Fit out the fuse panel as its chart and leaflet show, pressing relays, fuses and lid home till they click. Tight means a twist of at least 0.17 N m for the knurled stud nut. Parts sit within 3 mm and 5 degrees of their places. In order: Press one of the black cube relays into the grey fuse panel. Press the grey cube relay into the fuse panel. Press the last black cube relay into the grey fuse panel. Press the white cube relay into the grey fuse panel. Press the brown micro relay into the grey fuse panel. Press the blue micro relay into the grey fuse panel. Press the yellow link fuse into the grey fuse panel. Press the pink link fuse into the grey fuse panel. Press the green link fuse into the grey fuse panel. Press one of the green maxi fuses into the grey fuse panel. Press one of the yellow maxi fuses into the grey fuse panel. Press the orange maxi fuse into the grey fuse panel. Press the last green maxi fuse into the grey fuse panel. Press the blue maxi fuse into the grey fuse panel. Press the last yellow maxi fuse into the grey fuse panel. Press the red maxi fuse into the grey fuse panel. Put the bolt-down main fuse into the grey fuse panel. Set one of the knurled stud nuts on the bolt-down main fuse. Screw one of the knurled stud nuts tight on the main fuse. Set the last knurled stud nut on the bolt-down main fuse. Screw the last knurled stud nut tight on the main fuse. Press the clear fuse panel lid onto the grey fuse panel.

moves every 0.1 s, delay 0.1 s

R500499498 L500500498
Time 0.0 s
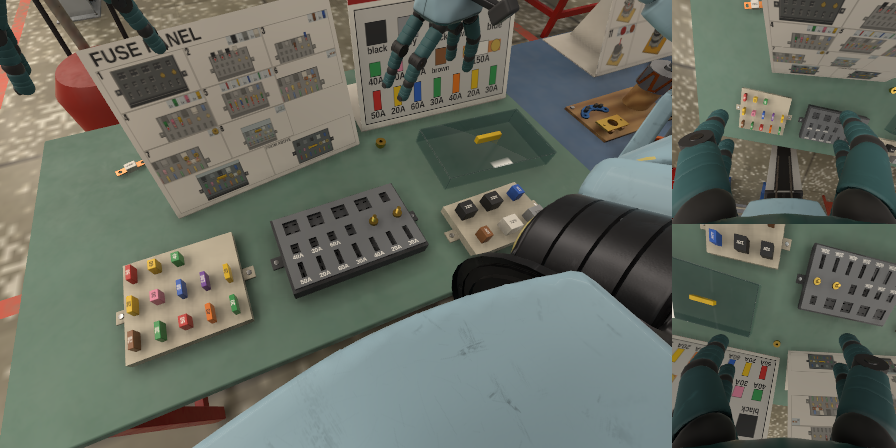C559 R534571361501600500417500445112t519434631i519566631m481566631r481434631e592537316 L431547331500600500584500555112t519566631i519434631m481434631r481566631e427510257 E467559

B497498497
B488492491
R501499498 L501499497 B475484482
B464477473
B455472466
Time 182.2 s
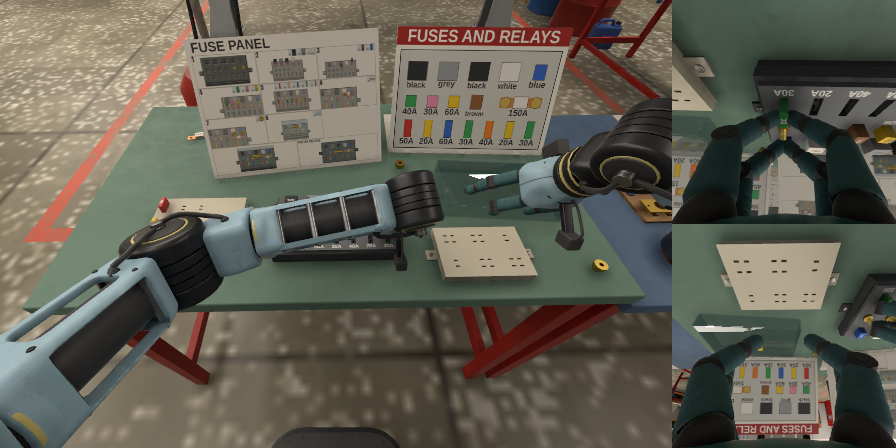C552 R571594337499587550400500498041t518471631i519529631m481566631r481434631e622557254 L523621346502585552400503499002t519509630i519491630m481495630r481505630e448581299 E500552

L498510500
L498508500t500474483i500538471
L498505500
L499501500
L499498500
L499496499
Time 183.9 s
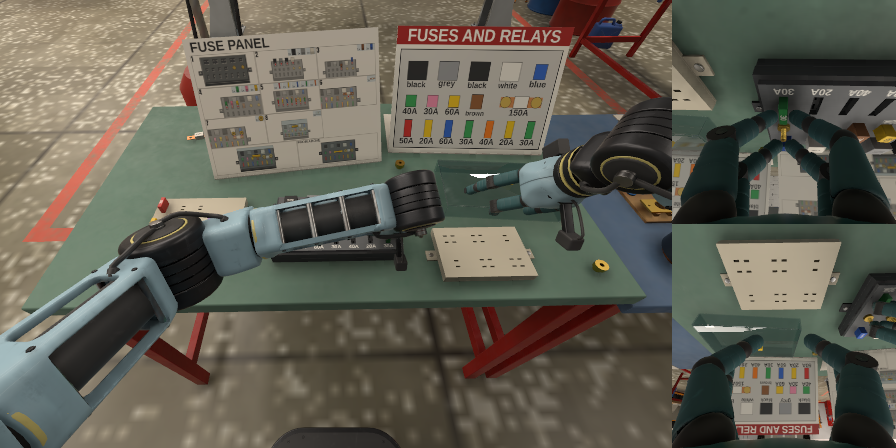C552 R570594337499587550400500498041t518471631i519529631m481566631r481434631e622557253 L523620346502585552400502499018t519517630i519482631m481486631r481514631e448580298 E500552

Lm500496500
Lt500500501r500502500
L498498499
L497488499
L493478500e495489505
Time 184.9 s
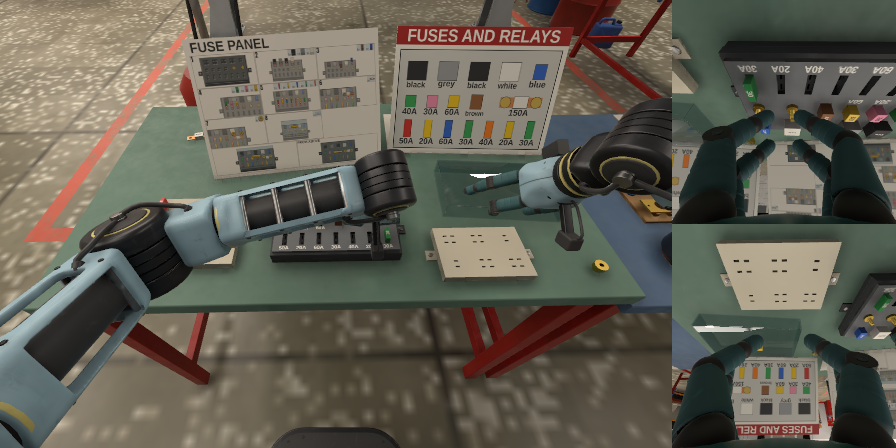C552 R570595337499587550400500498041t518471631i519529631m481566631r481434631e622557253 L508613347502585552400502500019t519518631i519482631m481482631r481518631e434578299 E500552

L428499506499499501500
L428500506
L428500506499499502500
L427500507e443493478
L427500507e446490475
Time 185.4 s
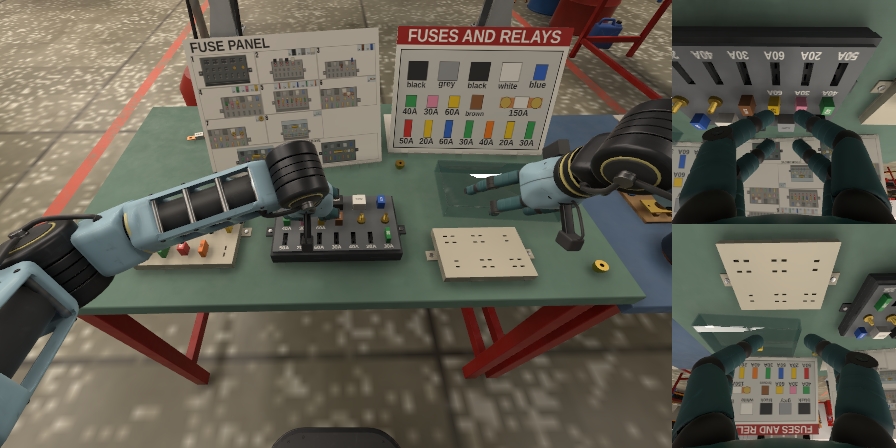C552 R571595337499587550400500498041t518471631i519529631m481566631r481434631e622557253 L480613350500586551400501499019t519518631i519482631m481482631r481518631e410578293 E500552

L428500507499500501500
L428500506
L428500506499500501500
L430501506499499501500
L440510505
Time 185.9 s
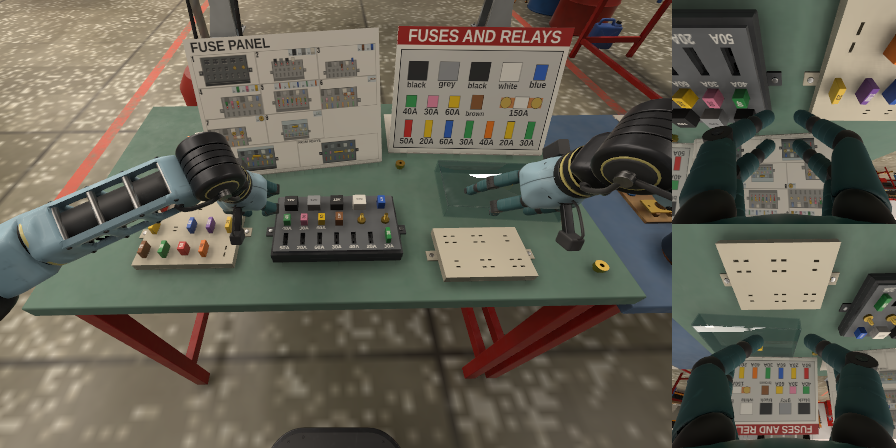C552 R571595337499587550400500498041t518471631i519529631m481566631r481434631e623557253 L452613353500586551400500499019t519518631i519482631m481482631r481518631e390574281 E500552

L452521504
L469527503500500501500
L484528501500500501500
L494520499
hold
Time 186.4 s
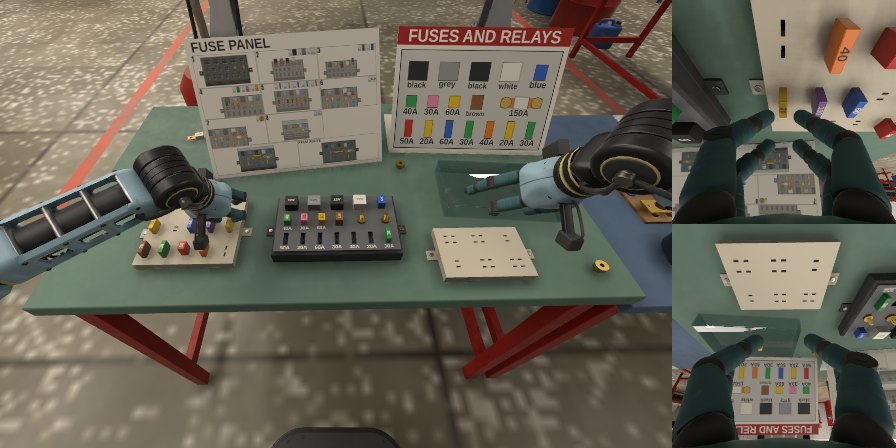C552 R571595337499587550400500498041t518471631i519529631m481566631r481434631e623557253 L439622355499587550400499498019t519518631i519482631m481482631r481518631e385574274 E500552

hold
hold
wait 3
L501499500
hold
hold
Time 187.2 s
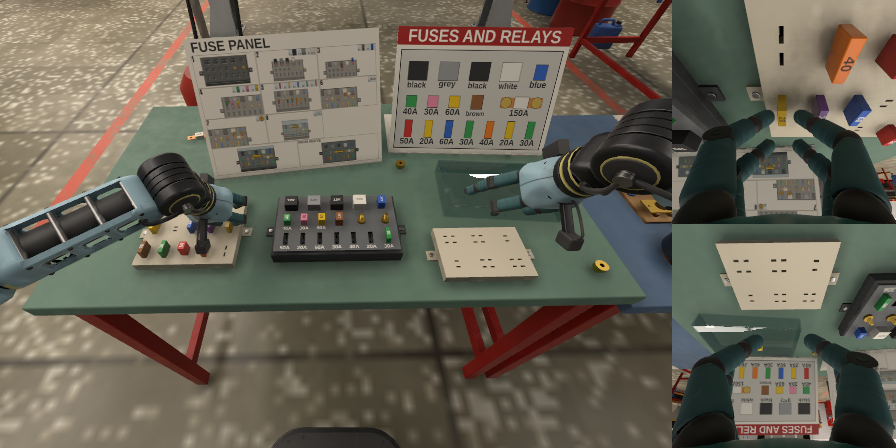C552 R571595337499587550400500498041t518471631i519529631m481566631r481434631e623557253 L439623355499587550400499498019t519518631i519482631m481482631r481518631e385575274 E500552

hold
L500500499
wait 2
Lt500495500i500504500m500504500r500495500
hold
Lt500495500i500504500r500495500
Lt500495500i500504500m500504500r500495500
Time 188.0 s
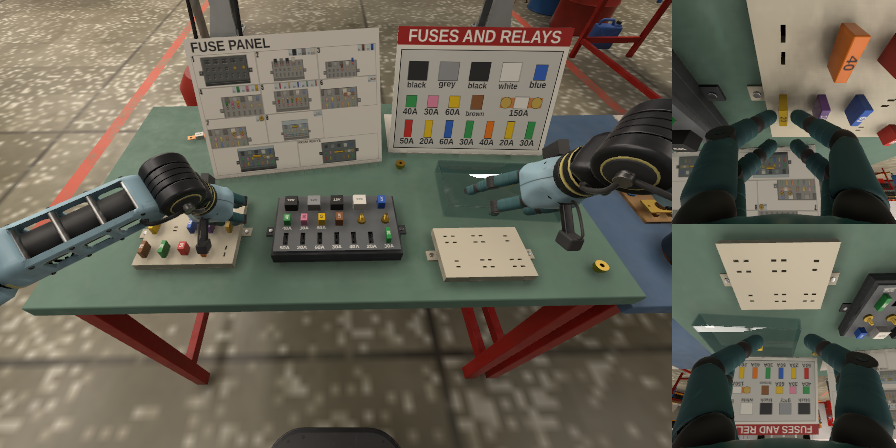C552 R571595337499587550400500498041t518471631i519529631m481566631r481434631e623557253 L440624355499587550400499498011t519513631i519486631m481486631r481513631e385575274 E500552

Lt500495500i500504500m500504500r500495500
Lt500495500i500504500r500495500
Lt499500500i500499500m500504501r500495500
Lm500504501r500495500
Lm500504500
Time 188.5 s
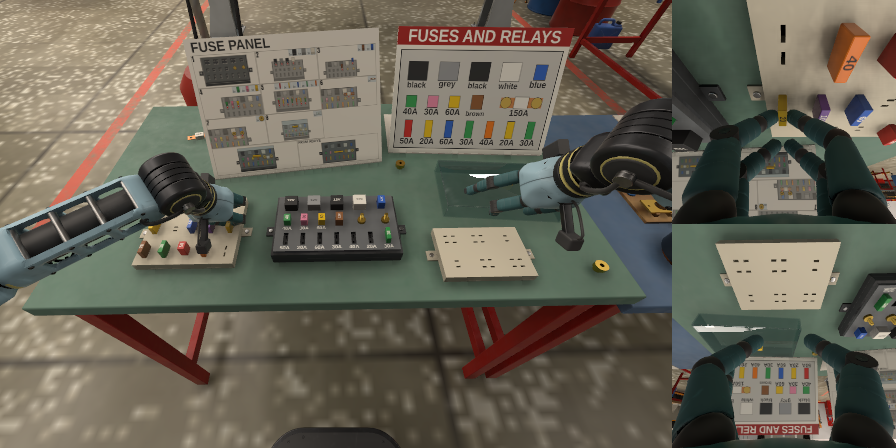C552 R571595337499587550400500498041t518471631i519529631m481566631r481434631e623557253 L440623355499587550400499498008t518510632i519486631m481491631r481507631e385575274 E500552

Lt500498500i500501500r500499500
Lt500487494i500518492m500516491r500484491
Lt501477487i500533481m500531479r500470479
Lt500472481i500541469m500538468r500462467
Li500540470m500537469r500463468
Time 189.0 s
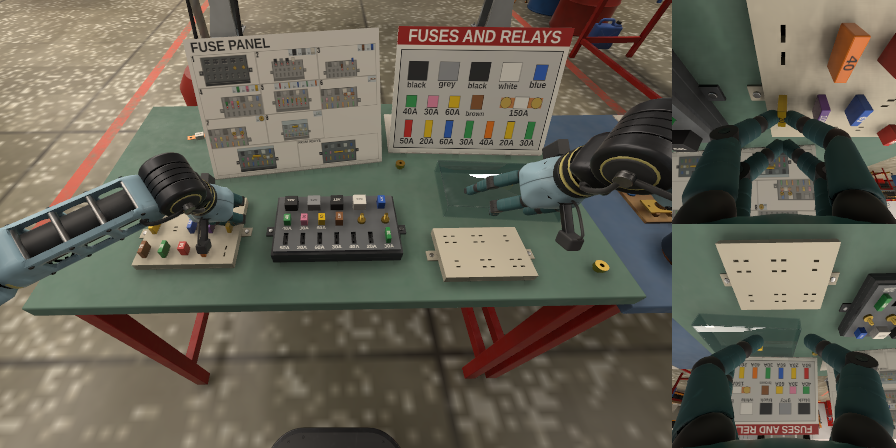C552 R571595337499587550400500498041t518471631i519529631m481566631r481434631e623557253 L440624355499587550400499498002t519507630i519488631m481494630r481504630e385575274 E500552

L500493499t500474483m500537470r500464469
L500483499
L503470498e499489505
L508460498e501486509
L522460497
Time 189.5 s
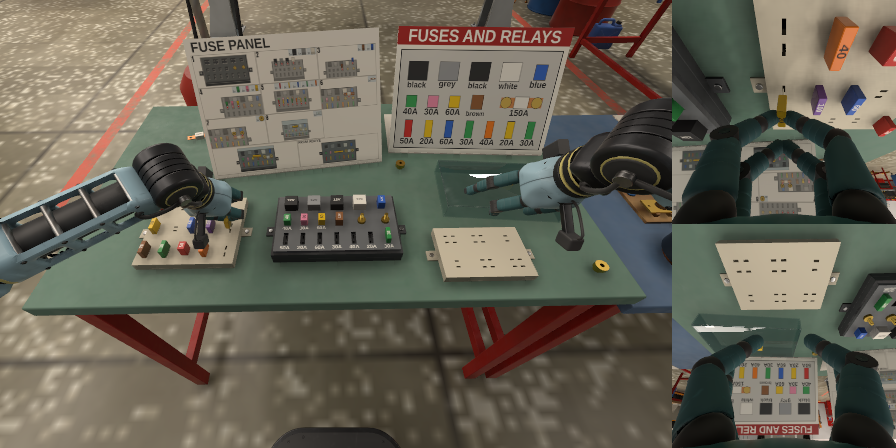C552 R571594337499587550400500498041t518471631i519529631m481566631r481434631e623557253 L440616354499587550400499498002t518506630i519488631m481494630r481504630e385572275 E500552

L539472495
L555486493500500499500
L563494491
L567498491
L567499490500501499500
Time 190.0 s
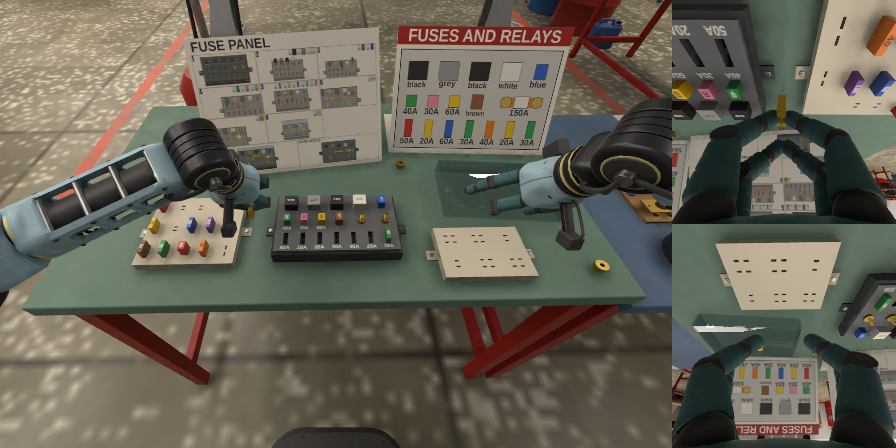C552 R571594337499587550400500498041t518471631i519529631m481566631r481434631e622557253 L460609352499587550400500498002t518506630i519488631m481494630r481504630e396574286 E500552

L567499490
L567499490e550504527
L567499490e553502525
L567499491501500499500t500475484i500540469e555500522
L567499491500500498500
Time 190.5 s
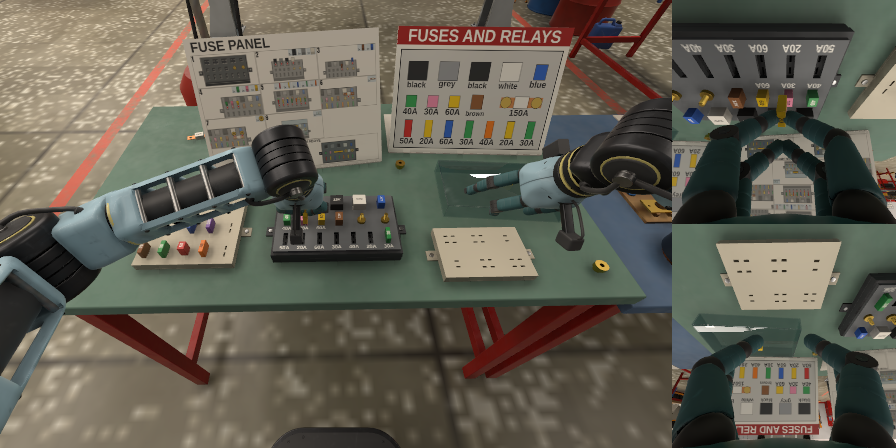C552 R571595337499587550400500498041t518471631i519529631m481566631r481434631e622557253 L487609349500587550400500498002t518506630i519488631m481494630r481504630e416576297 E500552

L567499490
L563501491
L558506491501501499500
L545512493
L528518495
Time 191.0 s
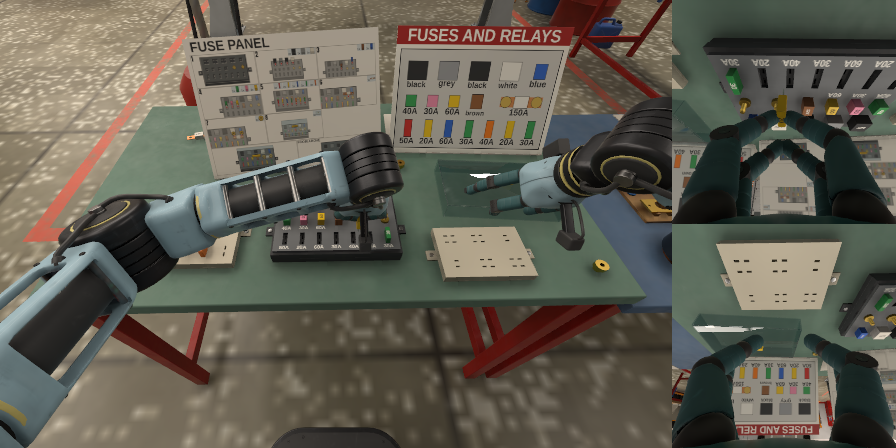C552 R571594337499587550400500498041t518471631i519529631m481566631r481434631e622557253 L511611346500587550400501499002t518506630i519488631m481494630r481504630e438576301 E500552

L512518497
L502513498
hold
L499502499500500499500
L499500499
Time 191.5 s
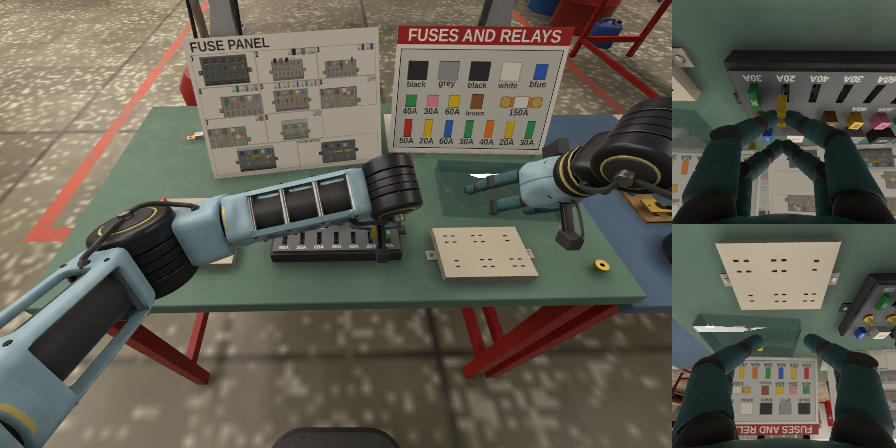C552 R570594337499587550400500498041t518471631i519529631m481566631r481434631e622557253 L515616345501587550400502499002t518506630i519488631m481494630r481504630e440578300 E500552

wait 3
L498499499t500476485i501541468
hold
L498499499
hold
hold
L497501498501500499500
L496503498501499499500
